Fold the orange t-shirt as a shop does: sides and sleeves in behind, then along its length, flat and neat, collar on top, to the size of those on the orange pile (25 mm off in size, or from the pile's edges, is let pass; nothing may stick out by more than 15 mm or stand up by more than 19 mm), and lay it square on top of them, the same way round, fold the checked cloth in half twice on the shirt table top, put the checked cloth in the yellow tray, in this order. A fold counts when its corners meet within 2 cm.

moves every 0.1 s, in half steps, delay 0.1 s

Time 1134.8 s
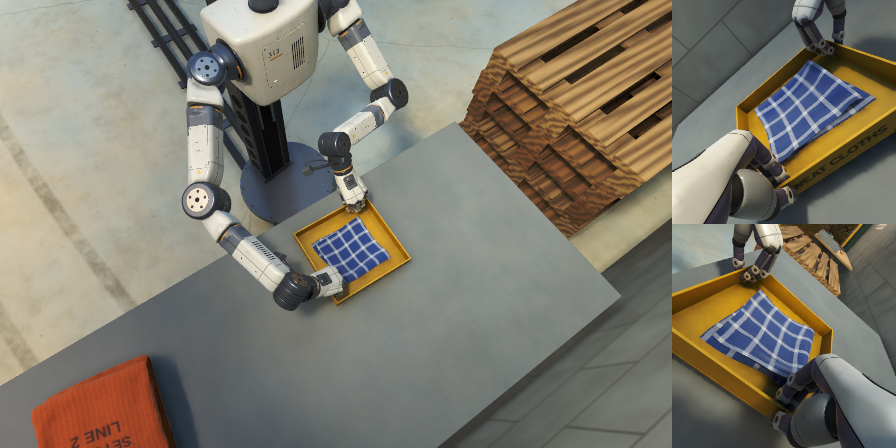C566 R500790327500600500584500554000t516539624i522552624m505552626r488553622l473552610e424738367 L516790391499600500446500584000t514460625i516447625m504446625r488446621l471447610e550764477

R511494507501506497500 L518492508499500498500i503518492l503505498
R512498509500506500500 L521496508499500498500
R514498512500508500500 L524498509499502498500e522492517
R517498513 L528500512500502500500
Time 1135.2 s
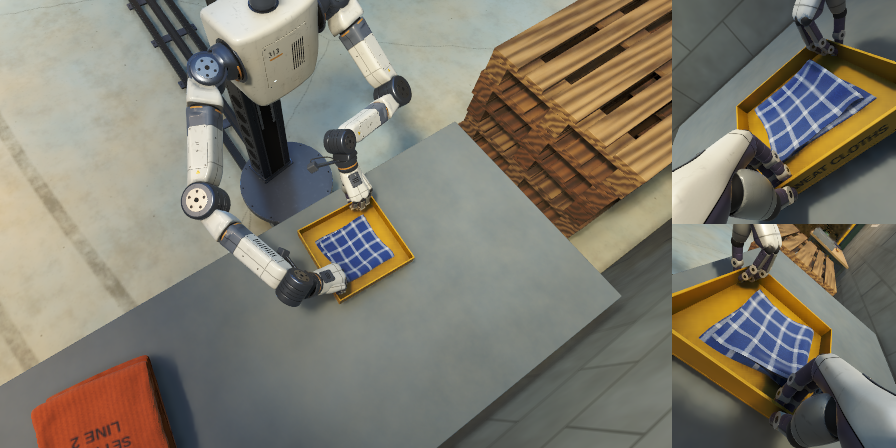C566 R503789329500600500586500551000t516539624i522552624m505552626r488553622l473552610e423738367 L520789392500600500448500585000t515460625i520447625m504446625r488446621l472447610e553763480

R518498515501508497500 L530498512500502500500i499517492
R519498517500508500500 L533500513500504500500
R522498517500510500500i498487494l502496498e496496498 L536498514499504498500
R525496518499510498500 L536498514499506498500i495514493
